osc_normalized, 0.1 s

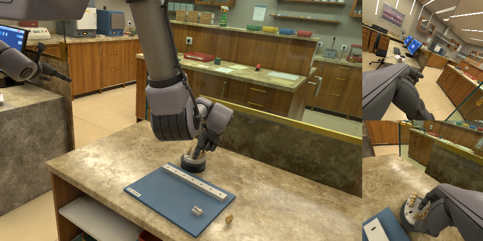R 464 -323 72, -14 30 -94, 99 -3 -16, 14, tips 15 26 125, 22 67 126, 5 44 74, -11 40 65, -27 38 59. L 422 217 310, 80 -37 -47, -43 -90 -3, 96, tips 15 12 123, 26 -105 124, 5 -106 125, -16 -106 122, -40 -102 103. Base. Camera -429 -424 580, 90 18 -39, 23 -97 9

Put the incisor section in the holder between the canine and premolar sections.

[-0.014, -0.016, 0.053, -0.006, -0.012, 0.027, 0.71, 0.000, 0.000, 0.000, 0.000, 0.000, 0.000, 0.000, 0.000, 0.000, 0.000, 0.000, 0.000, 0.000, 0.000, 0.000, 0.000, 0.000, 0.000, 0.000, 0.000, 0.000, -1.00, 0.000, 0.000, 0.000, 0.000, 0.000, 0.000, 0.000, 0.000, 0.000, 0.000, 0.000, 0.000, 0.000, 0.000, 0.000, 0.000, 0.000, 0.000]
